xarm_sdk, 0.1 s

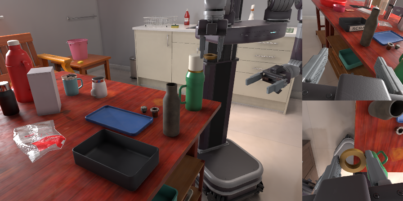R 304 -411 1065, 0 0 -100, -67 -74 0, 50. L 354 -201 929, 3 -98 -21, -100 -4 0, 94. Base. Camera 963 -913 1252, -85 34 -41, 38 92 -3
right.set_servo_cartesian([303.6, -411.3, 1065.5, 179.9, 0.2, -42.3])
right.set_gripper_position(450)
left.set_servo_cartesian([354.4, -200.7, 928.9, 179.5, -77.9, -87.5])
left.set_gripper_position(850)
base.move(0.0, 0.0, 0.0)

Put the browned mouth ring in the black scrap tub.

right.set_servo_cartesian([303.6, -411.2, 1065.5, 179.8, 0.2, -42.3])
right.set_gripper_position(413)
left.set_servo_cartesian([354.3, -200.6, 928.9, 179.5, -77.9, -87.4])
base.move(58.8, -0.3, -5.2)
